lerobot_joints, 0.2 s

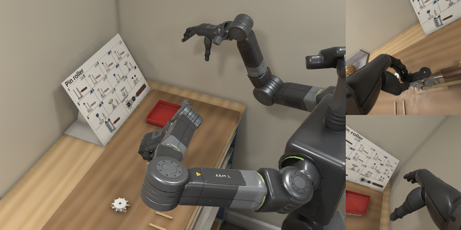R joints 67 13 -17 100 14 -102 18, 597 -182 331, 38 -1 -92, 92 0 38, 96, tips 15 -12 123, 21 106 124, 4 106 125, -13 107 122, -28 104 102. L joints 117 50 -113 122 65 -84 102, 456 230 158, 0 -1 -100, -88 -48 0, 19, tips 14 -30 124, 24 -65 125, 6 -63 125, -10 -42 56, -22 -42 51. Torso joints 319. Base. Camera -148 914 1100, 47 -61 -64, -78 -62 1
{"right_j1.pos": 66.9, "right_j2.pos": 12.7, "right_j3.pos": -16.8, "right_j4.pos": 100.0, "right_j5.pos": 13.9, "right_j6.pos": -101.7, "right_j7.pos": 18.4, "right_grip.pos": 100, "right_thumb_x.pos": 15.0, "right_thumb_y.pos": -12.1, "right_thumb_z.pos": 123.1, "right_index_x.pos": 21.1, "right_index_y.pos": 105.7, "right_index_z.pos": 124.2, "right_middle_x.pos": 4.0, "right_middle_y.pos": 106.3, "right_middle_z.pos": 125.3, "right_ring_x.pos": -12.5, "right_ring_y.pos": 106.7, "right_ring_z.pos": 121.6, "right_little_x.pos": -28.1, "right_little_y.pos": 104.4, "right_little_z.pos": 102.2, "left_j1.pos": 116.8, "left_j2.pos": 49.7, "left_j3.pos": -113.4, "left_j4.pos": 122.0, "left_j5.pos": 65.1, "left_j6.pos": -84.5, "left_j7.pos": 102.3, "left_grip.pos": 20, "left_thumb_x.pos": 14.1, "left_thumb_y.pos": -29.9, "left_thumb_z.pos": 124.2, "left_index_x.pos": 23.6, "left_index_y.pos": -64.6, "left_index_z.pos": 125.2, "left_middle_x.pos": 6.0, "left_middle_y.pos": -63.2, "left_middle_z.pos": 125.0, "left_ring_x.pos": -10.0, "left_ring_y.pos": -42.4, "left_ring_z.pos": 56.1, "left_little_x.pos": -21.9, "left_little_y.pos": -42.1, "left_little_z.pos": 51.0, "t1.pos": 318.9, "forward.pos": 0.0, "left.pos": 0.0, "turn_left.pos": 0.0}

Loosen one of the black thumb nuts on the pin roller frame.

{"right_j1.pos": 66.8, "right_j2.pos": 12.7, "right_j3.pos": -16.8, "right_j4.pos": 100.0, "right_j5.pos": 13.9, "right_j6.pos": -101.7, "right_j7.pos": 18.5, "right_grip.pos": 100, "right_thumb_x.pos": 14.9, "right_thumb_y.pos": -12.0, "right_thumb_z.pos": 123.1, "right_index_x.pos": 21.1, "right_index_y.pos": 105.6, "right_index_z.pos": 124.2, "right_middle_x.pos": 3.9, "right_middle_y.pos": 106.3, "right_middle_z.pos": 125.3, "right_ring_x.pos": -12.6, "right_ring_y.pos": 106.7, "right_ring_z.pos": 121.6, "right_little_x.pos": -28.2, "right_little_y.pos": 104.3, "right_little_z.pos": 102.2, "left_j1.pos": 114.7, "left_j2.pos": 40.1, "left_j3.pos": -111.9, "left_j4.pos": 114.1, "left_j5.pos": 74.2, "left_j6.pos": -99.7, "left_j7.pos": 126.7, "left_grip.pos": 4, "left_thumb_x.pos": 17.6, "left_thumb_y.pos": -44.8, "left_thumb_z.pos": 120.1, "left_index_x.pos": 22.5, "left_index_y.pos": -57.9, "left_index_z.pos": 123.0, "left_middle_x.pos": 6.0, "left_middle_y.pos": -57.3, "left_middle_z.pos": 122.9, "left_ring_x.pos": -10.4, "left_ring_y.pos": -41.9, "left_ring_z.pos": 56.5, "left_little_x.pos": -21.6, "left_little_y.pos": -42.1, "left_little_z.pos": 51.1, "t1.pos": 319.2, "forward.pos": -0.1, "left.pos": 0.0, "turn_left.pos": 0.0}
